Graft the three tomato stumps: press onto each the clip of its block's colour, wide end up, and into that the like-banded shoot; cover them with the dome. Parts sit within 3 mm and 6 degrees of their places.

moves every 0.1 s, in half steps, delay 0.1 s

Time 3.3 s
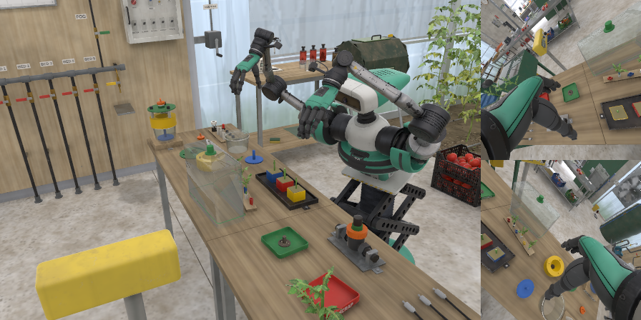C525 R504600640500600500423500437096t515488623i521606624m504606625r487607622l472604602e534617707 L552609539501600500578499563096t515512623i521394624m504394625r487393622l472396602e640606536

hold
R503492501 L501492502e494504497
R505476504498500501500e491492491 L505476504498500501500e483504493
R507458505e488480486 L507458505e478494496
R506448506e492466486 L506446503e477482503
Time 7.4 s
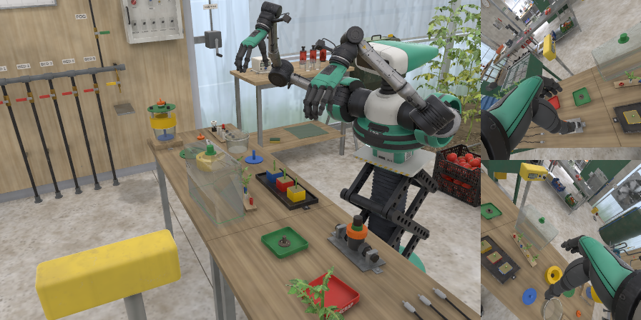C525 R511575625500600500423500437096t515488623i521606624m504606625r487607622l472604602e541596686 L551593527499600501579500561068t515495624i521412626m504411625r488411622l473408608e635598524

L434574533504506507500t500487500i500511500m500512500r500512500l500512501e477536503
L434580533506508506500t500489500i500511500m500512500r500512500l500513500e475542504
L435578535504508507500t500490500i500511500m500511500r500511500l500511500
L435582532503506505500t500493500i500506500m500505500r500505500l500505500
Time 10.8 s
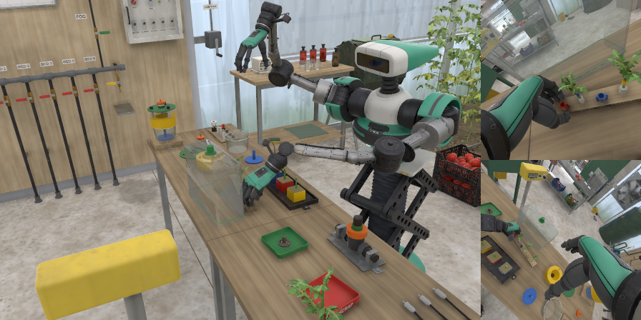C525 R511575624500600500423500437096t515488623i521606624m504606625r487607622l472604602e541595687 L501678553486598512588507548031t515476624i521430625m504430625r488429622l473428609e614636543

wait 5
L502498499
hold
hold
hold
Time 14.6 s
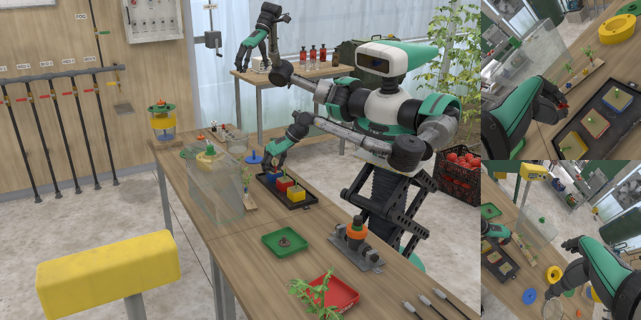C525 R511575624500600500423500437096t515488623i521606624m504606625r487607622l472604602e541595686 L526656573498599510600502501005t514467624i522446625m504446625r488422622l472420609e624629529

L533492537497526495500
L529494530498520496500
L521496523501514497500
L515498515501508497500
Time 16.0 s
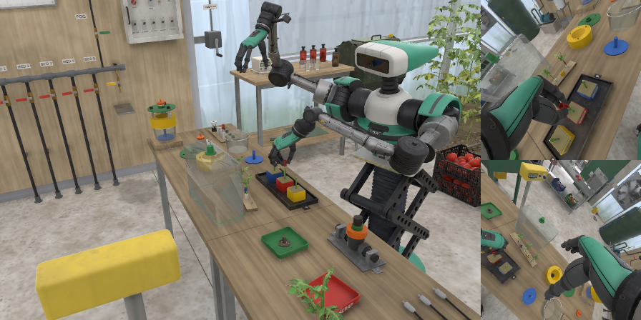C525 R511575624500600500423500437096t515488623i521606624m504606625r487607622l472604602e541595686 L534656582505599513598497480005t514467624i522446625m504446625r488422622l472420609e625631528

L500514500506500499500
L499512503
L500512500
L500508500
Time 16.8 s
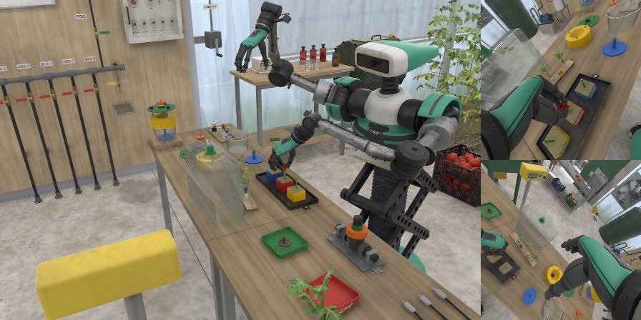C525 R511575624500600500423500437096t515488623i521606624m504606625r487607622l472604602e541595686 L533660582506598517598498480005t514467624i522446625m504446625r488422622l472420609e625634528

L502506499t500501500i500501500m500501500
Li500499500m500499500r500499500l500499500
L504500500t500501500i500498500m500499500r500498500l500498500
L504496500496500502500t500501500i500497500m500498500r500497500l500497500
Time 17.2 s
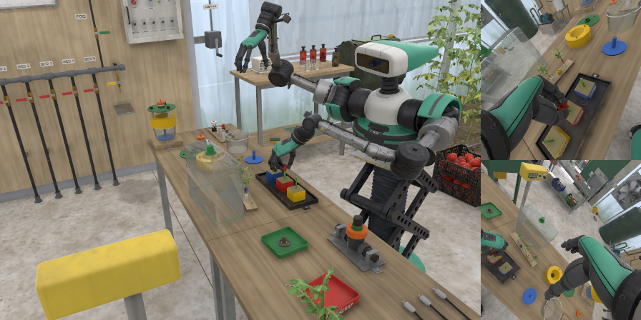C525 R511575624500600500423500437096t515488623i521606624m504606625r487607622l472604602e541595686 L534660582506598517598498480009t514469625i522444625m503444625r488421622l472419609e626634528

L503492501491500505500t500503500i500497500m500497500r500496500l500497500
L504486503486500508500t500504500i500493500m500491500r500496500l500496500e501478497
L505482504481500510500t500502500r500499500l500498500
L505482504479500511500t501500500i499495500r500502500l500501500
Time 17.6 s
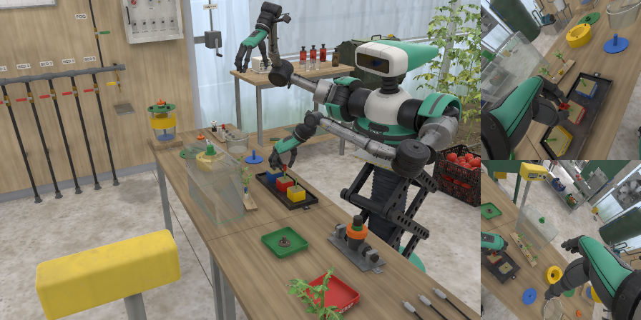C525 R511575624500600500423500437096t515488623i521606624m504606625r487607622l472604602e541595687 L534658582500600507598501480020t514472625i522438625m503437625r487417622l472415609e626631527

L505486504481500510500r500503500l500503500
L504488503484500508500r500504500l500504500
L503492501489498506500r500504500l500504500
Lr500504500l500504500
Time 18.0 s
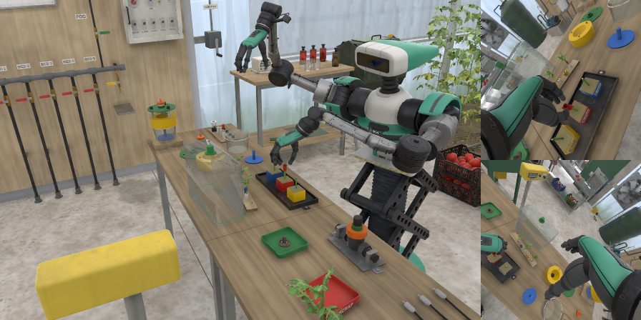C525 R511575624500600500423500437096t515488623i521606624m504606625r487607622l472604602e541595687 L535656582494600496598505481021t515471625i521436625m503435625r488421622l472419609e626628527

Lr500504500l500504500
L500498500r500505500l500504500
Lr500505500l500504500
Lt500493500i500507501m501507500r500504500l500504500
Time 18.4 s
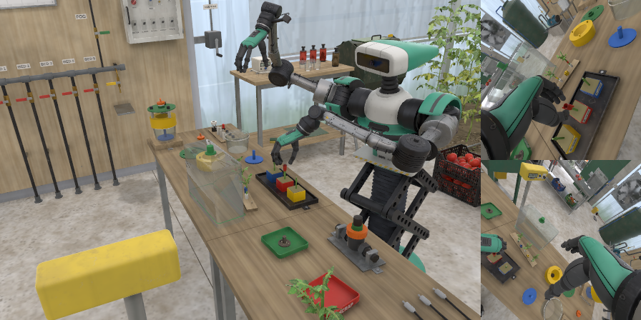C525 R511575624500600500423500437096t515488623i521606624m504606625r487607622l472604602e541595687 L535655582494600495598505481021t515471625i521436625m503435625r488427622l472424609e626628527

Lt500490500i500510500m501511500
Lt500491500m500509500
hold
hold
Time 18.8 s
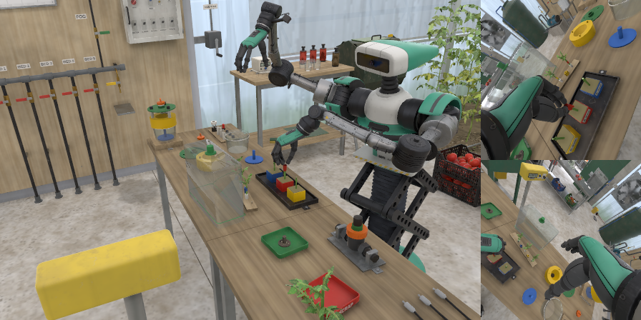C525 R511575624500600500423500437096t515488623i521606624m504606625r487607622l472604602e541595687 L535655582494600495598505481001t515461625i521445625m504445625r488429622l472427609e626628527

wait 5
L500504500
L498508501
L499510503
L501512502
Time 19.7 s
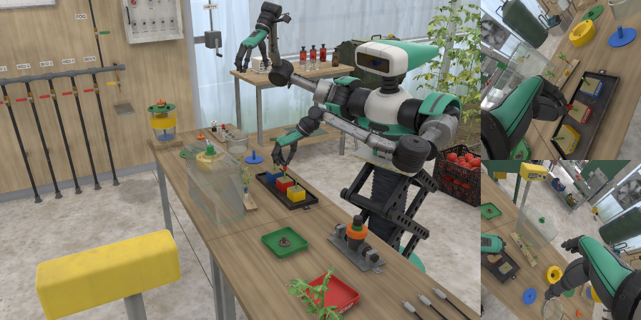C525 R511575624500600500423500437096t515488623i521606624m504606625r487607622l472604602e541595687 L534657582494600495598505481000t515461625i521446625m504445625r488429622l472427609e626628527

L502514499
L502520499502500499500t500500499
L500524500i500500501
L499528498
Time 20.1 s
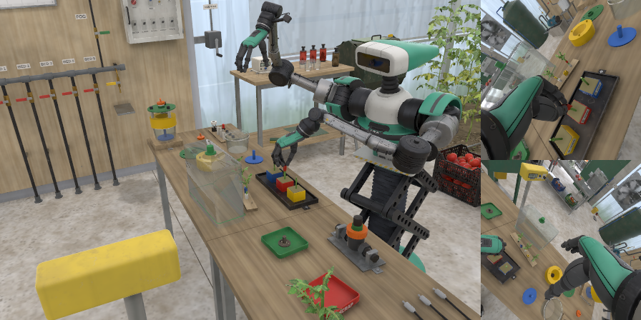C525 R511574625500600500423500437096t515488623i521606624m504606625r487607622l472604602e541595687 L535658583493600496598506481000t515461624i521445625m504445625r488429622l472427609e626629527

L499530498t501500500i500501501m501501500
Lt502498500i500503500m501502500
Lt502494499i500505498m502502500
L500524500t501489498i500505498m501502501
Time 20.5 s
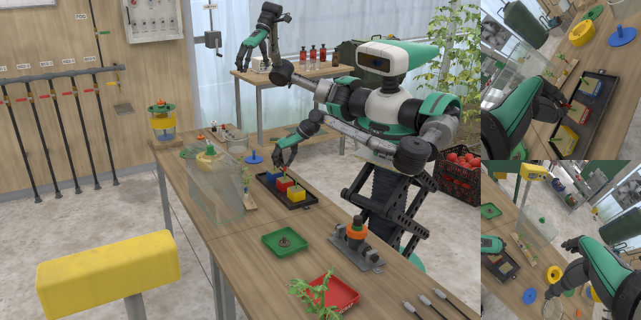C525 R511575625500600500423500437096t515488623i521606624m504606625r487607622l472604602e541595687 L534659582493600496598506481005t516465625i521443627m504445625r488429622l472427609e626630527

hold
Lt497494499m498503499
R499500498t500502501i500498501m500497500r500497500l500498501 Li500503499m499503498
R486512491493500495500t500508501i500492501m500492500r500492500l500494503 L500506500t499499499i500502499m500502499
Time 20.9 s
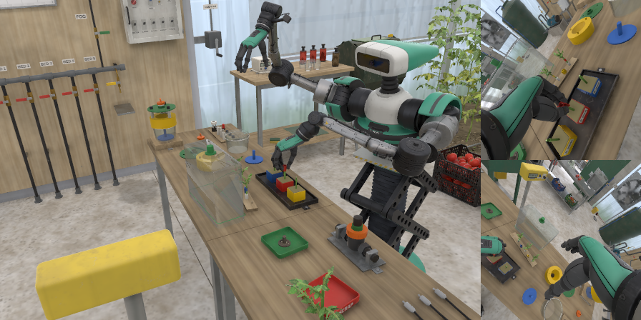C525 R511575624500600500423500437096t515488623i521606624m504606625r487607622l472604602e541595687 L535661583494600496598506481005t516463625i522444627m504443627r488429622l472427609e626631527

R475524484484502488500t500511501i500489501m500488500r500488500l500492504e500514518 L501502497t501501500i500499500m501500500r500499500l500499500
R465536478478504480500t500512500i500488500m500488500r500488500e500520521 L499500498t501502500m501499500r500498500l500498500
R459542474473506476500t500512500i500489500m500488500r500488500l501495502 L500498500t501502500i500498500m501498500r500497500l500497500
R456544473471506475500i500494500m500493500r500494500l501494503 Lt500503500i500498500m501498500r500497500l500497500
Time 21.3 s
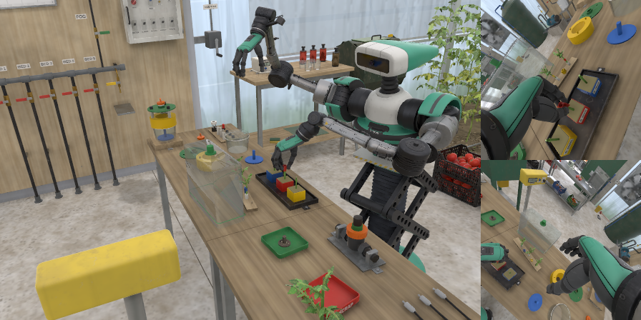C525 R506580620511599488422501438075t515501624i521591625m504592625r488592622l472596606e540600690 L534661582494600496598505481008t516465625i522443626m504442627r488428622l472426609e626631527

R460542476469506476500t500512500i500494500r500494500l500491503 Lt500505500i499493500m501494500r500495500l500495500
R464542479469508476500t500503500i500499500m500498500r500498500 Lt499509499i499490499m500490499r500490500l500490500
R466542482471508475500t500504500i500498500r500496500l500495501 Lt499513499i499487499m499487499r500486500l500487499
R468540483472506472500t501518498i500490499m500493499l500498500 Lt499515499i500485499m499485499r500484500l500486497
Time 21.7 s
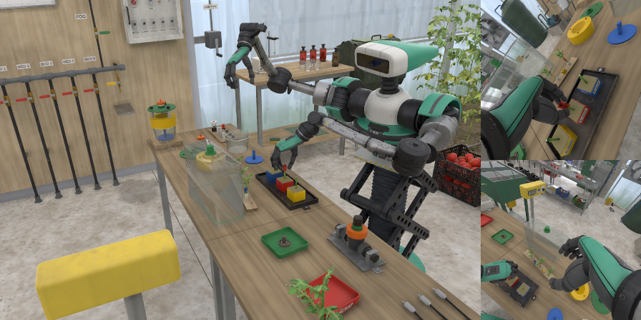C525 R498589614527590466419503442059t515511624i521585626m504586625r488586622l472587610e539607693 L534661582494600496598505481023t516473625i521434626m505434626r487419622l472416610e626631527

R471538484472506472500t500499500i500498500m500498500 L502498499t499515500i500485500m499485500r500485500l500488496
R475536486471506475500i500501500m500499500 L502490499r500492500l500493498
R478534489471506475500 L500480500t500505500r500498500
R482532491470504473500i500501500 L503464501r500502500l500502501
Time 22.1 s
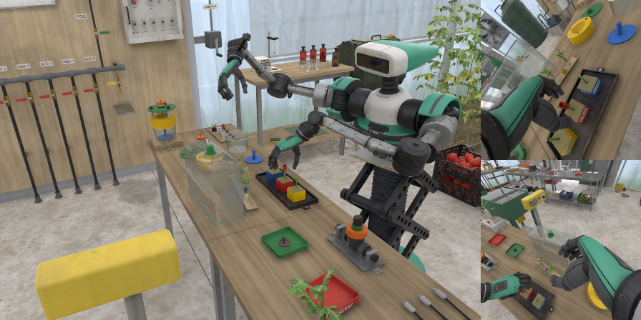C525 R493597610542574448418507444055t515513624i521583625m504583625r488583622l472585609e540614697 L535659582494600496598505481056t515489625i521418626m504417626r487403622l472402606e626630527

R483530493472504472500t500499500 L506450499r500504500e499472498
R485526492473504474500 L516446492r500504500l500503501e509470491
R487522493471504475500 L528450481r500504500l501503501
R490520494470504473500 L541454462r500504500l500503502
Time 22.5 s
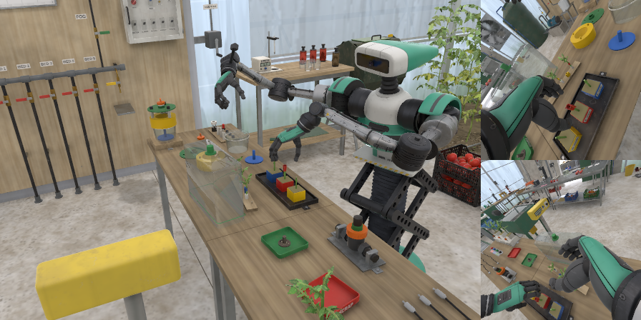C525 R489602608553552433418511444057t515511624i521583625m504583625r488583622l472585609e541619701 L537650581494600496598505481057t515489624i521417626m504417626r487407622l472406607e628625525

R490520494470504473500 L549458442r500505500l500504502
R490516494471506475500 L556458430r500505500l500504501
R490514494471506475500 L559456423r500505500l500504501
R493512495473508474500 L561454422r500504500l500503500e568488462
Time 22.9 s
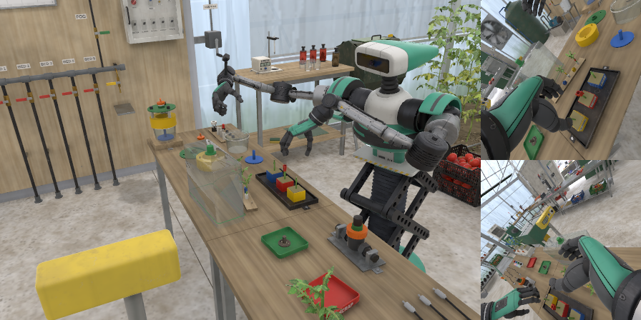C525 R487604606558525422418515444057t515511624i521583625m504583625r488583622l472585609e543624704 L547640569494600496598505481058t515489624i521417626m504417626r488413622l472411609e639623517

R490512494473508474500 L560454425l500503500e569486468
R492512493474510473500 L560456425e567488473
R489510492473512471500 L559454423
R490514490477512469500 L561458422
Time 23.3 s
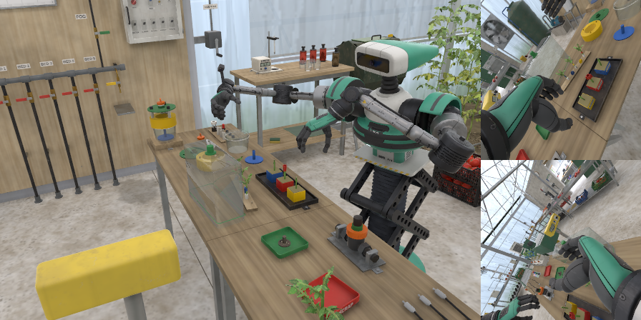C525 R485606605554497416418520446057t515511624i521583625m504583625r488583622l472585609e545626707 L560631552494600496598506481058t515490625i521417626m504417626r488416622l472414609e654621510

R491512487477512469500 L559456423
R492514486480512470500 L555458428
R494516485481514469500 L551460434
R495514482482514466500 L544466447
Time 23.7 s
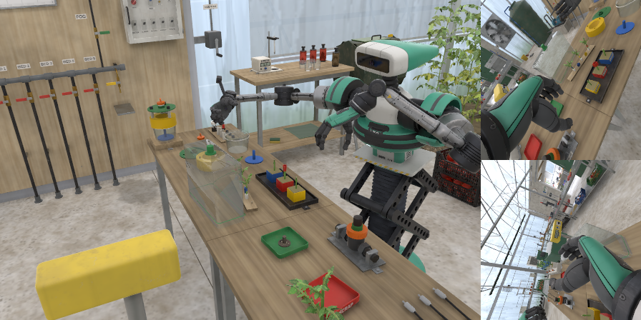C525 R482608602543472414419530450057t515511624i521583625m504583625r488583622l472585609e547628709 L572622537494600496598506481058t515490625i521417626m504417626r488416622l472415609e666620508

R497516481484514466500 L534474457
R499516480487514466500 L523484470
R500516479488514465500 L513490482
R505512479488514465500 L505494493
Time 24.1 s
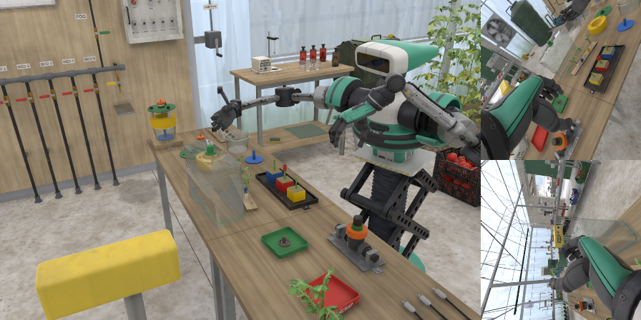C525 R481611598525454415423544454057t515511624i521583625m504583625r488583622l472585609e548630710 L578617528494600496598505481058t515490624i521417626m504417626r488416622l472415609e670619507

R508510480487514464500
R509508479487512464500
R512506480488512465500
R513502482488512465500
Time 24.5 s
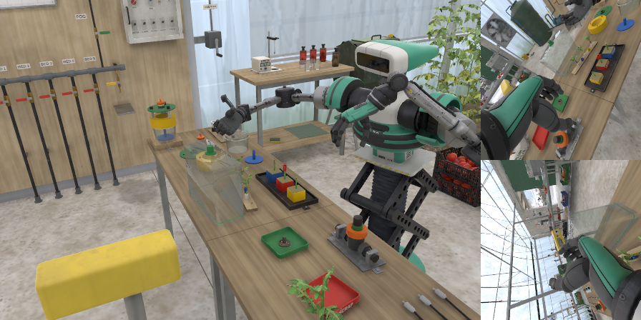C525 R481612593503443418433560456057t515511624i521583625m504583625r488583622l472585609e548631711 L578617528494600496598505481058t515490624i521417626m504417626r488416622l472415609e670619507

R516498483488512465500
R516494487488514465500
R516492492488514465500
R517490493487512464500
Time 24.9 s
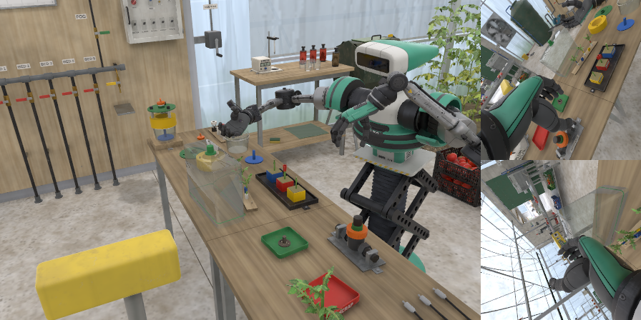C525 R484612590480438424446572456057t515511624i521583625m504583625r488583622l472585609e548633710 L578617528494600496598505481058t515490625i521417626m504417626r488416622l472415609e670619508

R516486496487512464500e497506495
R516484500488514465500e497506495
R514484504488514465500e495506491
R513482507488514465500e494500494
